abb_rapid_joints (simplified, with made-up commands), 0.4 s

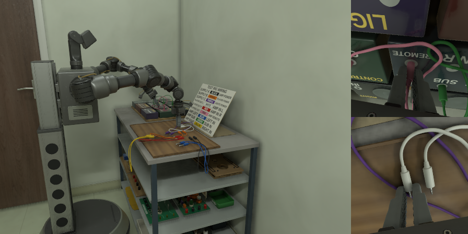R joints 100 -15 -136 44 -59 40 -25, 644 -18 25, 0 0 -100, 4 -100 0, 10. L joints 112 51 -122 103 -49 -10 129, 624 362 87, 51 -9 -86, 18 98 0, 11. Torso joints 633. Base. Camera 39 -1516 501, 35 90 -26, 93 -36 0
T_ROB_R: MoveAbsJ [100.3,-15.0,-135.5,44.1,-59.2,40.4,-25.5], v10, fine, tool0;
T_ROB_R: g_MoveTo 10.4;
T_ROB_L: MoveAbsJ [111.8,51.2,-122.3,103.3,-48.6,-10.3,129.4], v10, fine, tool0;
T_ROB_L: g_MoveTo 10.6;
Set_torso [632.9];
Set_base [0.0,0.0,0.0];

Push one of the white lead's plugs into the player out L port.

T_ROB_R: MoveAbsJ [100.4,-15.0,-135.5,44.2,-59.2,40.3,-25.5], v10, fine, tool0;
T_ROB_R: g_MoveTo 0.0;
T_ROB_L: MoveAbsJ [112.3,50.8,-121.9,102.7,-49.8,-8.8,129.5], v10, fine, tool0;
T_ROB_L: g_MoveTo 0.0;
